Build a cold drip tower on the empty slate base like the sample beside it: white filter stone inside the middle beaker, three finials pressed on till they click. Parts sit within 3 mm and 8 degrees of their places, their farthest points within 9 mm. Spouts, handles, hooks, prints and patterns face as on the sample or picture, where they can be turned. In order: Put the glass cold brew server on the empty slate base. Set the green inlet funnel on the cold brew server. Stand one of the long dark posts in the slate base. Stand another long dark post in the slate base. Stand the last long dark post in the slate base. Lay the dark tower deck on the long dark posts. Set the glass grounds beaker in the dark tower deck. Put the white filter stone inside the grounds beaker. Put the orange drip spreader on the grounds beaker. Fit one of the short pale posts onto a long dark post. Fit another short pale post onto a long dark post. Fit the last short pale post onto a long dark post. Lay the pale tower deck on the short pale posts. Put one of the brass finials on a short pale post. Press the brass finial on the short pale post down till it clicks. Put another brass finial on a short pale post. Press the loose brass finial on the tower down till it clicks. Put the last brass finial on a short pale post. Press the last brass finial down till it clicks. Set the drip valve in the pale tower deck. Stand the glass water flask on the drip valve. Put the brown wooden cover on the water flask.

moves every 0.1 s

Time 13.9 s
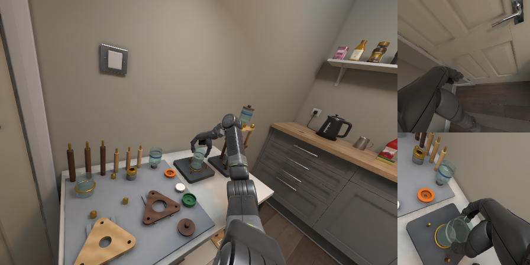C522 R524592417500600500408500539051t516512625i524578625m506577625r490542556l478542551e558584347 L390526251500600500592500461096t515512623i521394624m504394625r487393622l472396602e412530182 E432517

hold
R500499499
R500501499
R500502500
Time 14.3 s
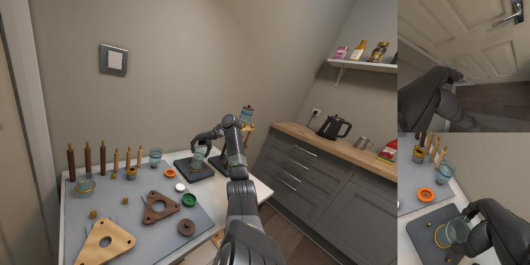C522 R524593417500600500408500539051t516512625i524577625m506577625r490543556l478542551e558584347 L390526251500600500592500461096t515512623i521394624m504394625r487393622l472396602e412530182 E432517

R500502500
R500502499
R501502498
R501503498
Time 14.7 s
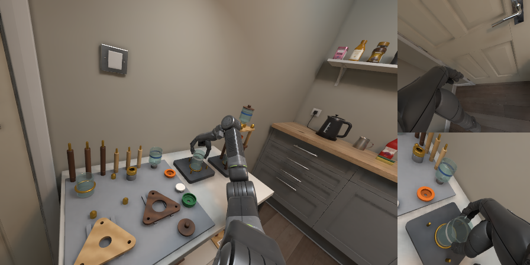C522 R524594418500600500408500539051t516512625i524577625m506577625r490543556l478542551e558585346 L390526251500600500592500461096t515512623i521394624m504394625r487393622l472396602e412530182 E432517

R500504499
R500503499
R501502499
R501502498
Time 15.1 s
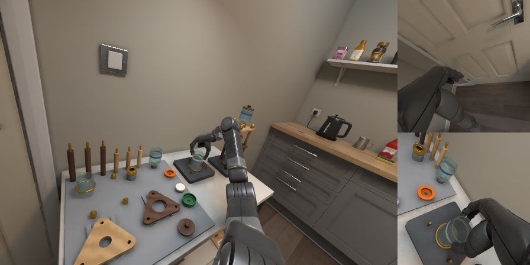C522 R524596418500600501408500539051t516512625i524577625m506577625r490543556l478542551e558586346 L390526251500600500592500461096t515512623i521394624m504394625r487393622l472396602e412530182 E432517

R501504499
R501498499t500519498
hold
hold
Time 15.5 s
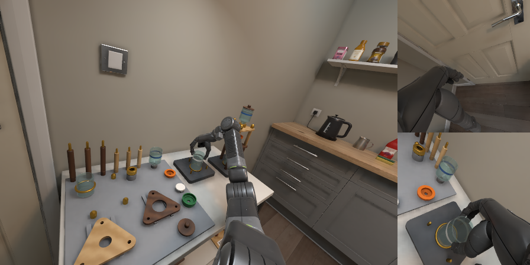C522 R524596418500600500408500539051t516511625i524577625m506577625r490543556l478542551e558586346 L390526251500600500592500461096t515512623i521394624m504394625r487393622l472396602e412530182 E432517

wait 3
R500499499t500510499i499495499m500495499
Rt500501500i500499500m500499500
Rt500499500i500501500m500501500
Rt500499500i500502500m500502500
Rt500499500i500502500m500502500
Rt500498500i500503500m500503500
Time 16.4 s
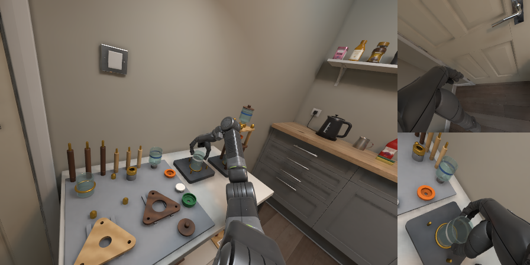C522 R524596418500600500408500539056t515509625i524580625m506580625r490543556l478542551e558586346 L390526251500600500592500461096t515512623i521394624m504394625r487393622l472396602e412530182 E432517

Rt500493500i500509500m500509500r500499502l500499502
Ri500509500m500509500r500498506l500499503
Rt500497500r500499504
Rr500497504l501499505
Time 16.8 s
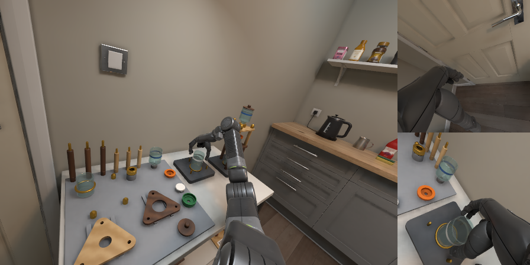C522 R524596418500600500408500539071t515503625i524589625m506589625r490542560l478541554e558586346 L390526251500600500592500461096t515512623i521394624m504394625r487393622l472396602e412530182 E432517

R501494498r500498504
R501487498t500501500l501499504
R500479496501500500500
R499475490502500499500r500500502
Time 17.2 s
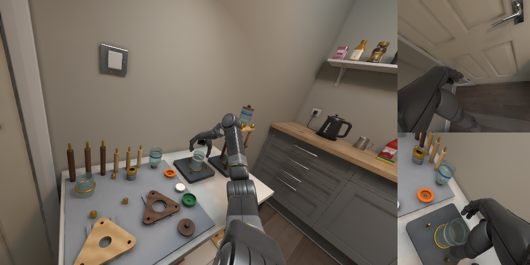C522 R524590417500600501408500539070t515504625i524589625m506589625r490540564l479539559e558584347 L390526251500600500592500461096t515512623i521394624m504394625r487393622l472396602e412530182 E432517

R498480479504499499500l500500501
R496493463505499498500r500501501e505526488
R495506451506500497500r500501501e515536478
R496513447506501497500e525535471
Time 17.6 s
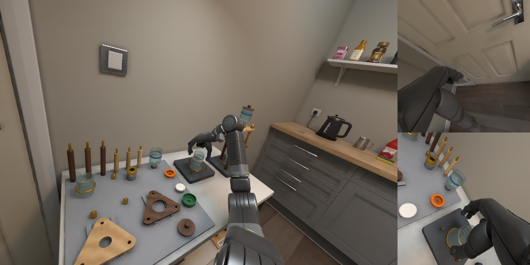C522 R522589402504599510408500539070t515504625i524589625m506589625r490540566l479539560e561593342 L390526251500600500592500461096t515512623i521394624m504394625r487393622l472396602e412530182 E432517

R496517447506500498500e531528468
R495520448506500498500e535522465
R495522449506500497500e532519463
R495523449506499497500e522522463
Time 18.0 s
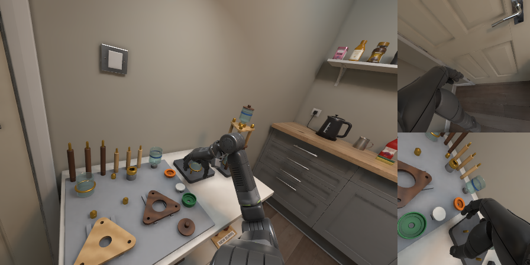C522 R520598381508598519408500539070t515504625i524589625m506589625r490540566l479539560e574604327 L390526251500600500592500461096t515512623i521394624m504394625r487393622l472396602e412530182 E432517

R495522452505499498500
R495521456504500498500
R496516465504500498500
R498511475503500499500
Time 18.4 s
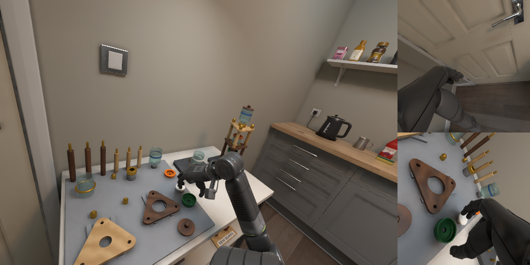C522 R518606365511596526408500539070t515504625i524589625m506589625r490540566l479539560e579613314 L390526251500600500592500461096t515512623i521394624m504394625r487393622l472396602e412530183 E432517

R499506485
R500503493500500500500
R500500498
hold
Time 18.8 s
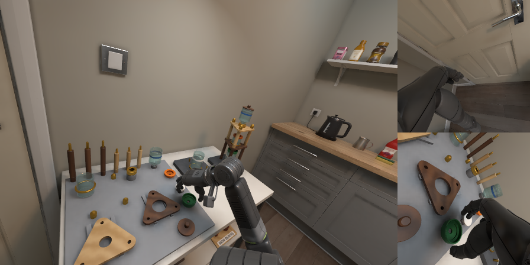C522 R518607363511596527408500539070t515504625i524589625m506589625r490540566l479539560e579615310 L390526251500600500592500461096t515512623i521394624m504394625r487393622l472396602e412530183 E432517

hold
R501503499
R501508499
R501511500
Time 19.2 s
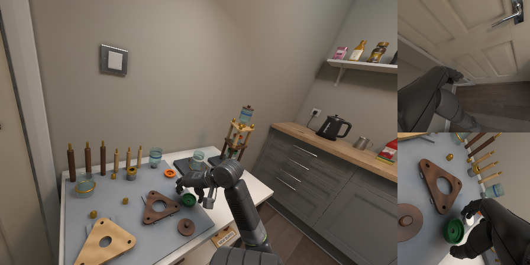C522 R518610363511596527408500539070t515504625i524589625m506589625r490540566l479539560e579615309 L390526251500600500592500461096t515512623i521394624m504394625r487393622l472396602e412530183 E432517

R500512501
R500511500
R500507499
R501502499
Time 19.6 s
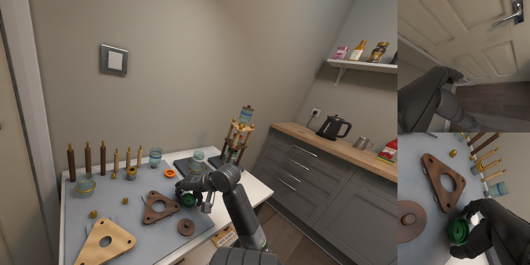C522 R518614363511596527408500539070t515504625i524589625m506589625r490540566l479539560e579617306 L390526251500600500592500461096t515512623i521394624m504394625r487393622l472396602e412530183 E432517

hold
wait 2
Rt500504500i500495500m500495500
hold
Rt500504500i500495500m500495500
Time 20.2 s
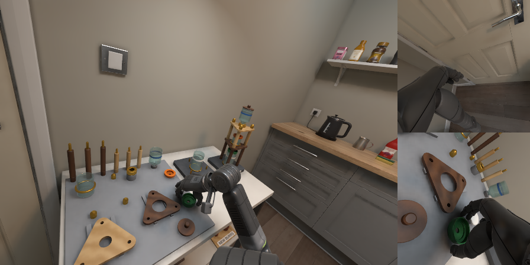C522 R518614363511596527408500539064t515507625i524585625m506585625r490540566l479539560e580617305 L390526251500600500592500461096t515512623i521394624m504394625r487393622l472396602e412530183 E432517

Rt500504500i500495500m500495500
Rt500504500i500495500m500495500
Rt499504500i500495500m500495500
Rt499504500i500495500m500495500
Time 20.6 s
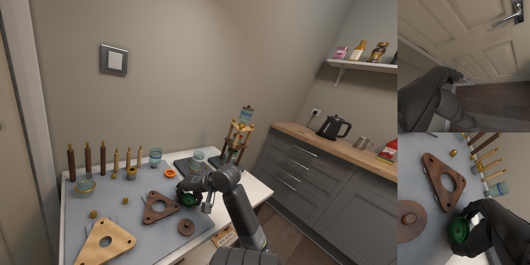C522 R518614363511596527408500539055t515510625i524580625m506580625r490540566l479539560e580617305 L390526251500600500592500461096t515512623i521394624m504394625r487393622l472396602e412530183 E432517

Rt500499500i499500500m500495500
Rt501504500i499499500m500499500
Rt501510499i499497499m500498499r500500497l500500498
Rt501516498i500494499m500496498l501500497
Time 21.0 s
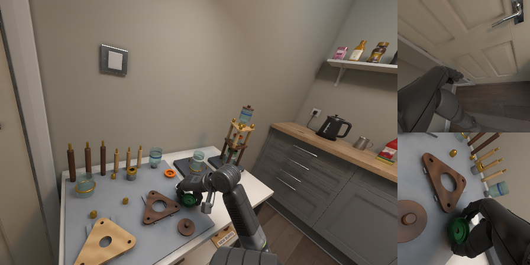C522 R518614363511596527408500539053t515511625i523579625m506578625r490540565l478539559e580617305 L390526251500600500592500461096t515512623i521394624m504394625r487393622l472396602e412530183 E432517

Rt500513499r500500497
R500495499t500513499i499491500m500492499r500500497l501501497
R500489499500502500500r500500497
R501483502500507500500i499492499r500500497l500500498
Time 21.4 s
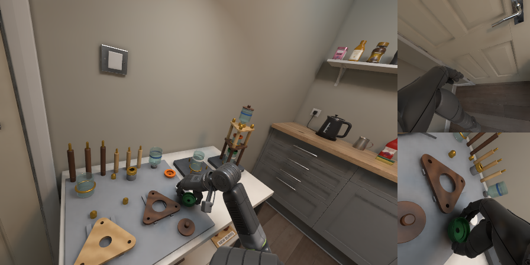C522 R518613363512596527408500540052t515512624i524578626m506578625r490540561l479540555e579617307 L390526251500600500592500461096t515512623i521394624m504394625r487393622l472396602e412530183 E432517

R501480507501513500500t501514499m500494499r500500497l500500498
R501479512501517500500e499485524
R501479515500519500500r500501497l500501498e505476526
R501480518500519500500e503474527
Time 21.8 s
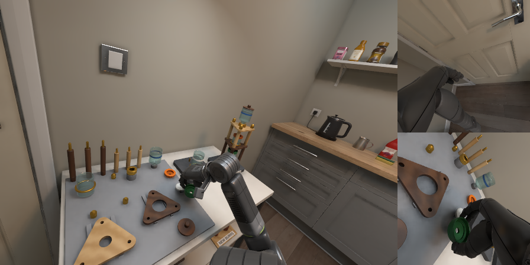C522 R519604368517596524420500559052t515511625i524578625m506578625r490540558l479540553e580610316 L390526251500600500592500461096t515512623i521394624m504394625r487393622l472396602e413530183 E432517

R502481519500519500500e504472525
R502482520500520500500r499501499l500501499e503470525
R502482521501520500500
R502484521501520500500
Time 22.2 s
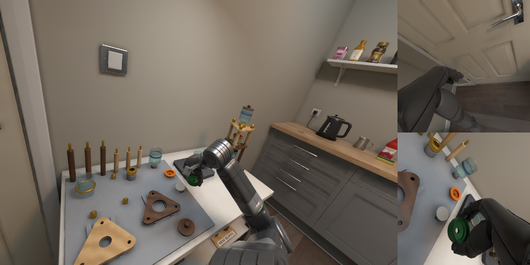C522 R519597376523596518440500580052t515511625i524578625m506578625r490542557l478542552e580599327 L390526251500600500592500461096t515512623i521394624m504394625r487393622l472396602e412530182 E432517

R502484522500520500500r500502499l500500499
R502485522500519500500
R502485522501519500500
R502486522501519500500
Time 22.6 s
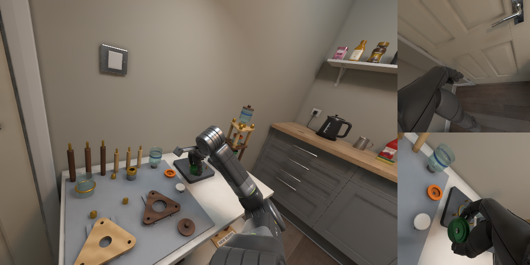C522 R520592386527596510464500593052t515511625i524578625m506578625r490543556l478542551e576590335 L390526251500600500592500461096t515512623i521394624m504394625r487393622l472396602e412530182 E432517

R502485523500520500500
R503486524500520500500
R503487523501519500500
R503488524501519500500
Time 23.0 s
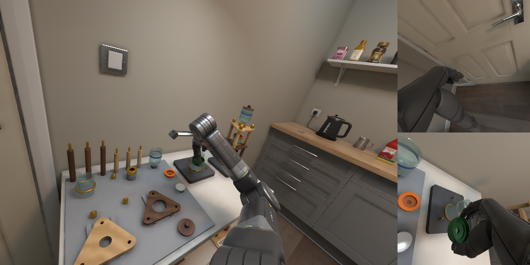C522 R521587396529596502493500600052t515511625i524578625m506578625r490543556l478542551e570580342 L390526251500600500592500461096t515512623i521394624m504394625r487393622l472396602e413530182 E432517

R502489524501519500500
R503489524500520500500
R503490524500520500500
R503491525501520500500
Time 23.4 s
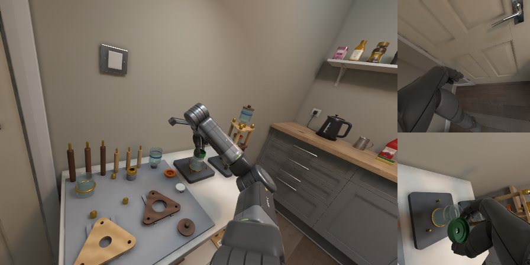C522 R522583406528596493522501598052t515511625i524578625m506578625r490543556l478542551e565569348 L390526251500600500592500461096t515512623i521394624m504394625r487393622l472396602e413530182 E432517

R503494525501519500500
R503498524501518500500
R503503520500516500500
R503506514500513500500
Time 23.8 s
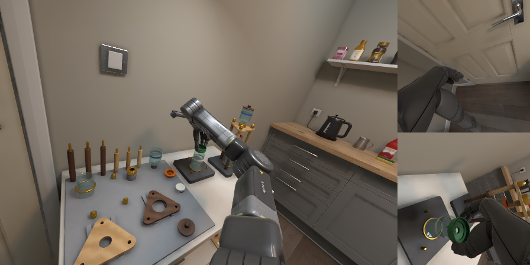C522 R523583416526596486547500588052t515511625i524578625m506578625r490543556l478542551e558556351 L390526251500600500592500461096t515512623i521394624m504394625r487393622l472396602e413530182 E432517

R502508506501509500500
R501506501501505500500
R500502499
hold
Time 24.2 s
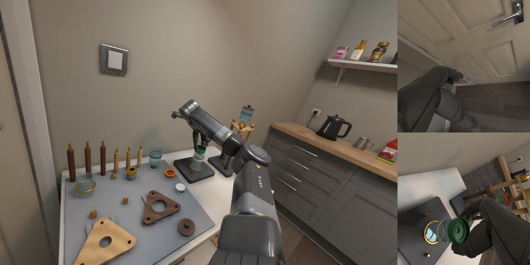C522 R523586418524596484554500584052t515511625i524578625m506578625r490543556l478542551e556553352 L390526251500600500592500461096t515512623i521394624m504394625r487393622l472396602e413530182 E432517

hold
R502500498
R502502498
R503503498
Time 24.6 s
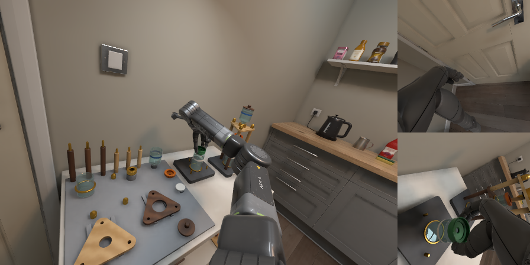C522 R524587418524596484554500584052t515511625i524578625m506578625r490543556l478542551e556554352 L390526251500600500592500461096t515512623i521394624m504394625r487393622l472396602e413530182 E432517

R502503499
R501502499
R500502499
R501503498
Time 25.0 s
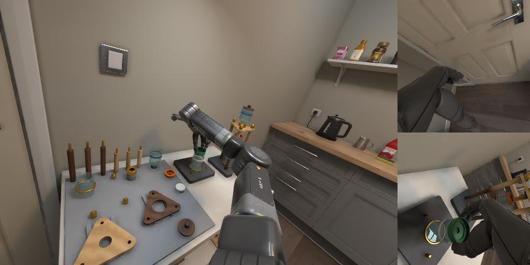C522 R524588418524596484554500584052t515511625i524578625m506578625r490543556l478542551e557555351 L390526251500600500592500461096t515512623i521394624m504394625r487393622l472396602e413530182 E432517

R501504498
R501504499
R500504499
R501503499
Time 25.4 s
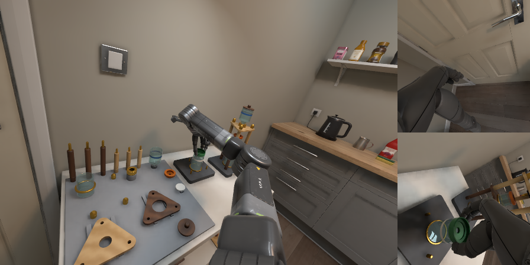C522 R524590418525596485554500584051t515512624i524578625m506578625r490543556l478542551e557556352 L390526251500600500592500461096t515512623i521394624m504394625r487393622l472396602e413530182 E432517

R501498499
hold
hold
hold
hold
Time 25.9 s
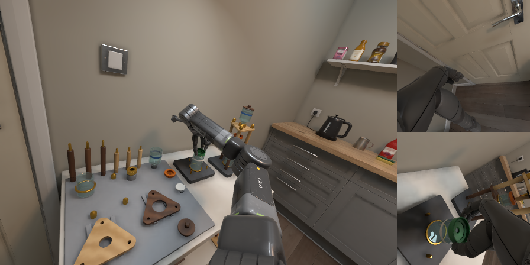C522 R524590418524596484554500584051t515511625i524578625m506578625r490543556l478542551e557555351 L390526251500600500592500461096t515512623i521394624m504394625r487393622l472396602e413530182 E432517

hold
Rt501510499i499495500m500496499
Rt500502500i500499500m500499500
Rt500499500i500501500m500501500
Rt500499500i500501500m500501500
Rt500498500i500502500m500502500
Rt500498500i500503500m500503500
Rt500494500i500507500m500509500r500499502l500499501
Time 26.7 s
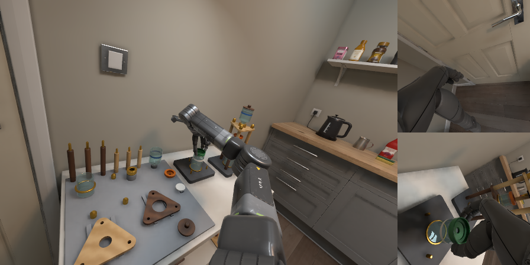C522 R524590418524596484554500584058t515508625i524582625m506581626r490543556l478542551e557556351 L390526251500600500592500461096t515512623i521394624m504394625r487393622l472396602e413530182 E432517

Rt500495500i500507500r500496504l501497503
Rt500498500r500499505l501498505
Rr500499503
R500496498i500501500r500501504
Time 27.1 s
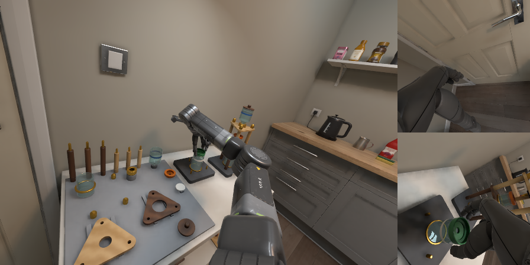C522 R524590418524596484554500584068t515505625i524588625m506588626r490541561l478539555e557556351 L390526251500600500592500461096t515512623i521394624m504394625r487393622l472396602e413530182 E432517

R500488498l500501503
R496480496500499500500r500501503
R483479491501495501500r500500502l500500502
R468482485502491503500
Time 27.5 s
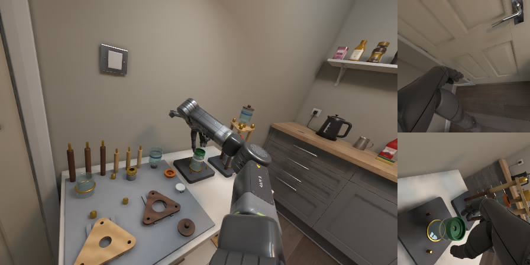C522 R519583416524596486550500587068t515505625i524588625m506588626r490542564l478540558e556553352 L390526251500600500592500461096t515512623i521394624m504394625r487393622l472396602e412530182 E432517

R456485480502488504500r500499501l501500501
R451487478501487504500r500499501l501500501
R448490477501486504500
R449491477501487505500r500499501l500499501
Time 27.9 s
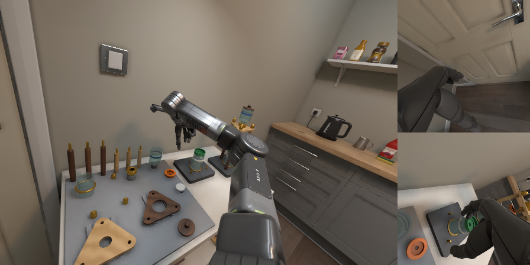C522 R498579408521598493533500595068t515505625i524588625m506588626r490541565l479540559e551547352 L390526251500600500592500461096t515512623i521394624m504394625r487393622l472396602e413530182 E432517

R448491477501487505500
R449492477501487505500
R448492476501486505500
R449492477501486505500e475487500
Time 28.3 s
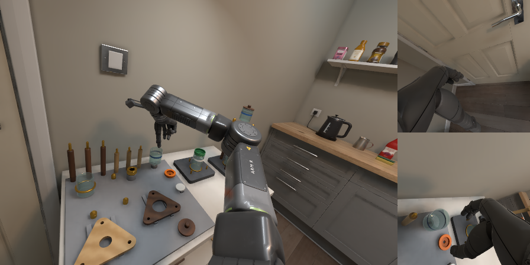C522 R476576398515599498514500599068t515505625i524588625m506588626r490540566l478539560e543538352 L390526251500600500592500461096t515512623i521394624m504394625r487393622l472396602e413530182 E432517

R448492477501486505500e474487499
R449494478500487505500
R449493478499487506500
R449493478499487506500
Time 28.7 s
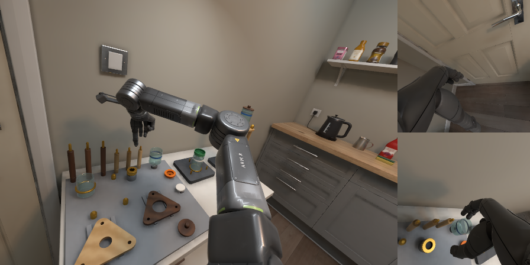C522 R454575390509600500494501600068t515505625i524588625m506588626r490540566l478539560e531533351 L390526251500600500592500461096t515512623i521394624m504394625r487393622l472396602e413530182 E432517

R449493477500486505500
R451494478500487505500
R454494480500488505500
R460494483500490504500
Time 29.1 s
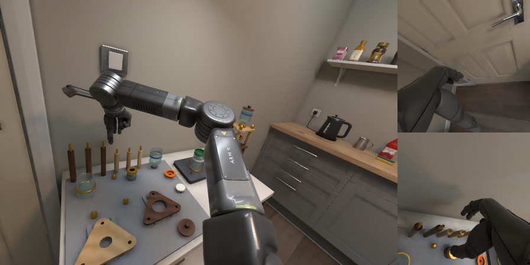C522 R433573382503600501476500597068t515505625i524588625m506588626r490540566l478539560e519528349 L390526251500600500592500461096t515512623i521394624m504394625r487393622l472396602e413530182 E432517

R472496487500493503500
R483497491500495502500
R493497496
R499498498500499501500
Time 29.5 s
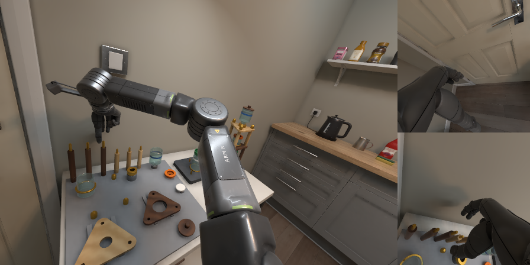C522 R426572379500600500470500595068t515505625i524588625m506588626r490540566l478539560e513527347 L390526251500600500592500461096t515512623i521394624m504394625r487393622l472396602e413530182 E432517

hold
hold
hold
R500503499i500499500m501499500
R501508499t500506500i500493500m501493500
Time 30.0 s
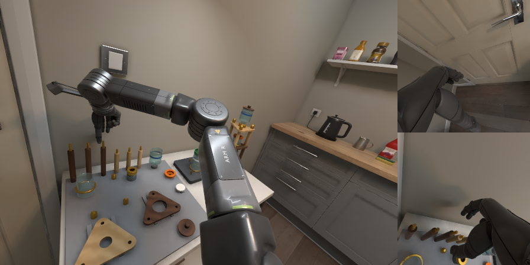C522 R426573379500600500470500595068t515505625i524588625m506588626r490540566l478539560e514527347 L390526251500600500592500461096t515512623i521394624m504394625r487393622l472396602e413530182 E432517

R501511499t500511500i500488500m500488500
R501511499t500511500i500488500m500488500
R501511498t500510500i500488500m500488500
R501511498t500510500i500495500m500494500e500509503
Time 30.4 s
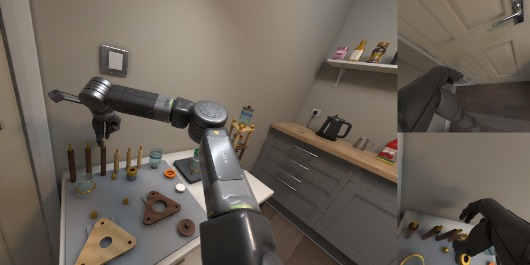C522 R426578379500600500470500595042t515517625i524574625m506574626r490540566l478539560e514529348 L390526251500600500592500461096t515512623i521394624m504394625r487393622l472396602e413530182 E432517

R501511499t500504500m500498500
R501512499t500503499i500497499m500496499r500500499l500500499
R501511499t500501500i500497500m500498500r500501500
R501511499t500503499i500498500m500498499
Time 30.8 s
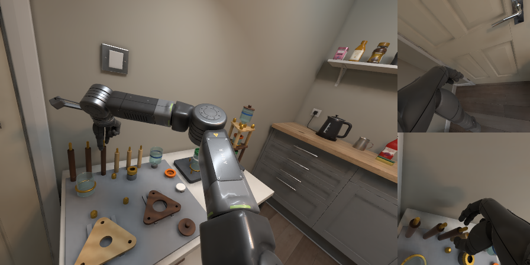C522 R427583379500600500470500595032t515522624i524570625m506569625r490540566l478539559e515531349 L391526251500600500592500461096t515512623i521394624m504394625r487393622l472396602e413530182 E432517

R501510499500501500500t501510498i499496499m500496498r500500498l501501499
R501508498t500501500i500499500m500499500r500499500l501500501
R501504498t500505500i500497500m500497500r500500499l501500500
Rt499496501i500502501m500503501r500500501l500500501
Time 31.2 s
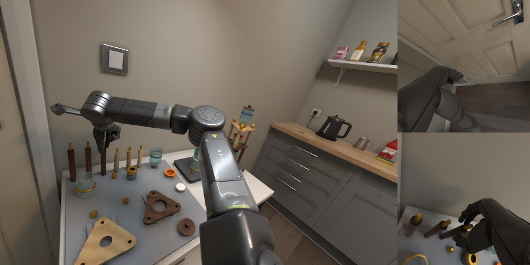C522 R427587379500600500471500596025t515527624i524567625m506567625r490540565l479539559e514533349 L391526251500600500592500461096t515512623i521394624m504394625r487393622l472396602e413530182 E432517

R500498499
hold
Rt501507500i498497500m498496500
Rt501507501m498496501
